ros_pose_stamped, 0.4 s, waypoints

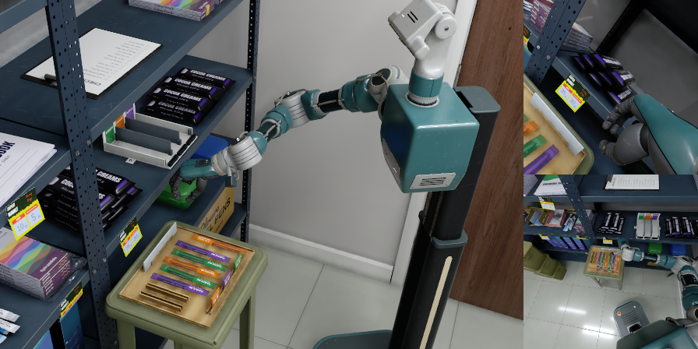R 621 -134 359, 32 -8 -94, 92 -21 33, 16, tips 15 31 125, 23 62 125, 6 62 125, -10 40 66, -21 39 59. Base. Camera 695 1293 1536, -16 -78 -61, -99 16 5
pose: {position: {x: 0.6208, y: -0.1340, z: 0.3590}, orientation: {x: 0.770, y: 0.616, z: 0.101, w: 0.133}}
gripper: {position: 0.0159}
thumb: {thumb_x: 0.0150, thumb_y: 0.0312, thumb_z: 0.1248}
index: {index_x: 0.0233, index_y: 0.0621, index_z: 0.1255}
middle: {middle_x: 0.0060, middle_y: 0.0621, middle_z: 0.1255}
ring: {ring_x: -0.0098, ring_y: 0.0399, ring_z: 0.0660}
little: {little_x: -0.0210, little_y: 0.0393, little_z: 0.0592}
base: {forward: 0.0000, left: 0.0000, turn_left: 0.000}

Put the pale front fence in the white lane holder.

pose: {position: {x: 0.6676, y: -0.0533, z: 0.2991}, orientation: {x: 0.857, y: 0.490, z: 0.139, w: 0.076}}
gripper: {position: 0.0157}
thumb: {thumb_x: 0.0150, thumb_y: 0.0309, thumb_z: 0.1248}
middle: {middle_x: 0.0060, middle_y: 0.0622, middle_z: 0.1255}
little: {little_x: -0.0210, little_y: 0.0389, little_z: 0.0597}
base: {forward: 0.0000, left: 0.0001, turn_left: 0.000}
